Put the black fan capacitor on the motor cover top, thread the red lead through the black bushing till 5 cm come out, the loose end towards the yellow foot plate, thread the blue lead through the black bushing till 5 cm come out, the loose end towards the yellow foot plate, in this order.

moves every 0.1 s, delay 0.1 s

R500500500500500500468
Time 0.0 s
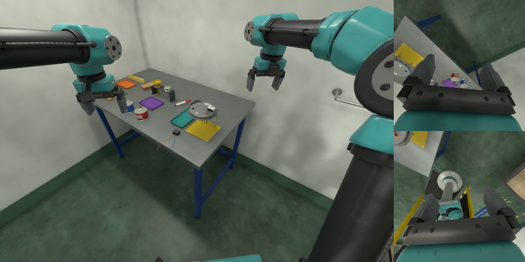C542 R562567393500600500600500510094 L424569357500600500400500490094

R485506505501501500500
R461515513502504500500
R445521518502505500500
R443522519502505500500
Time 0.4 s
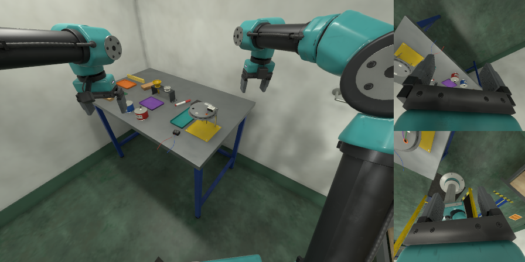C542 R551571397500600502600500506066 L424569357500600500400500490094

R443522519503505500500
R442523519503506500500
R443522519503506500500
R442522519503505500500
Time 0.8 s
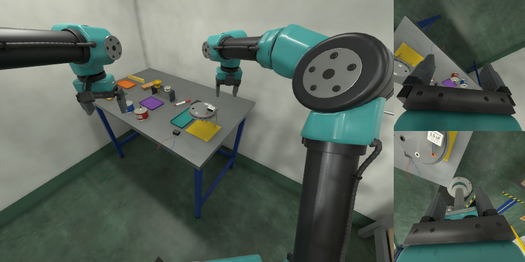C542 R529580404501600505600499499062 L424569357500600500400500490094

R442522519503505500500
R442523519502505500500
R443523519502505500500
R441523520503506500500
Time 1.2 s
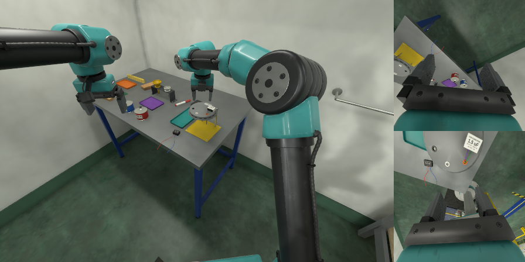C542 R501591413502600508600499490062 L424569357500600500400500490094

R443526519503506500500
R445530518503506500500
R452535516503507500500
R461538513502507501500
